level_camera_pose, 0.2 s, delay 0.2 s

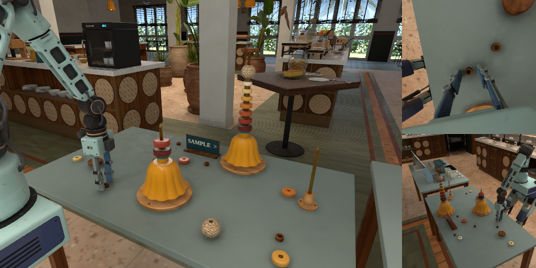R -347 498 785, 0 100 0, 22 0 98, 44. Base. Camera 524, 0 38 93, 100 0 0
R413625446500600500522500598044 B500500500

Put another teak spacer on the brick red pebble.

hold
